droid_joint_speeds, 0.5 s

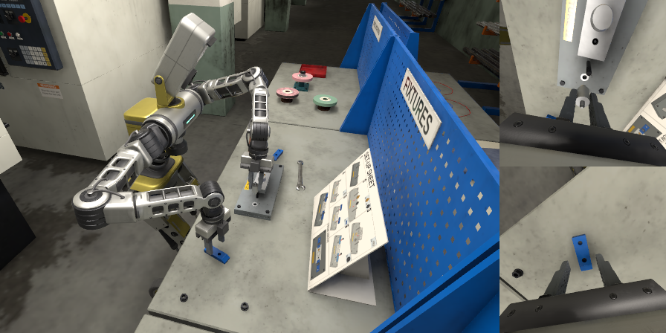R joints 114 87 -120 122 -92 85 54, 333 -370 55, 0 0 -100, 32 95 0, 49. L joints 113 -4 -111 81 -59 62 -15, 404 -125 114, 0 -19 -98, 100 -1 0, 23. Torso joints 331. Base. Camera 574 -933 797, -19 79 -59, 97 24 2

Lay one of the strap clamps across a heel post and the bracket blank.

[0.00, 0.00, 0.00, 0.00, 0.00, 0.00, 0.00, 0.56, -0.11, -0.05, -0.08, -0.02, -0.08, -0.11, 0.04, 1.00, 0.000, 0.000, 0.000, 0.000]
